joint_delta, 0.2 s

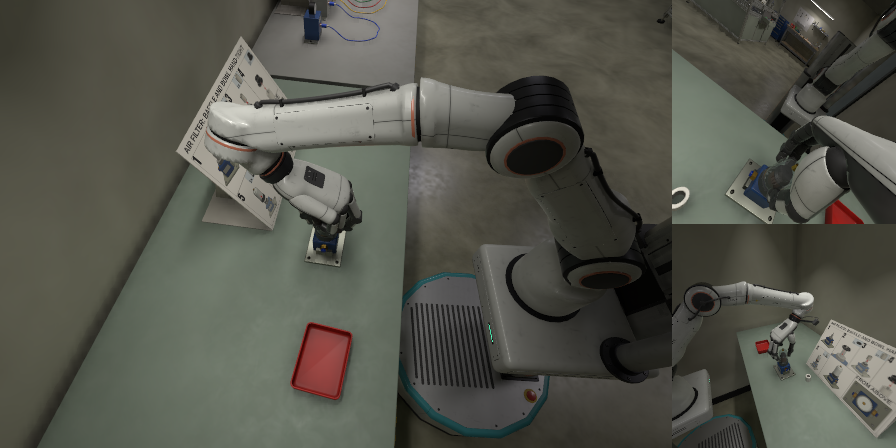R joints 7 39 67 -60 146 119, 578 -88 114, -1 1 -100, -100 7 1, 44, tips 22 34 177, 33 100 178, 9 100 178, -14 57 92, -30 56 83. Torso joints 486. Base. Camera 543 300 722, 2 -53 -85, -100 -5 1

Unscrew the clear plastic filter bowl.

R468477537459448412484t500509498i500496500m499495499r500500496l501501496 B500500500
